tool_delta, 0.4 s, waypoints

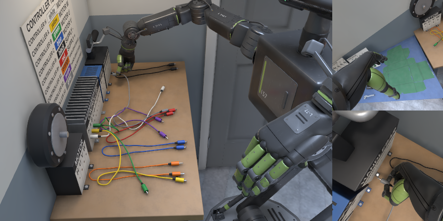R -233 727 1157, -27 79 -55, -11 54 83, 1, tips 18 35 107, 18 57 108, 7 45 62, -10 43 55, -22 42 51. L 167 402 336, 0 100 0, 96 0 26, 96, tips 15 12 123, 21 -106 124, 4 -106 125, -13 -107 122, -28 -104 102. Base. Camera 1634, -1 63 78, 100 2 0

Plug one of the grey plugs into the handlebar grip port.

R510501504500500500499t501510495i502490494m500499501r499500500l500500500 L500500500t500500500 B500500500
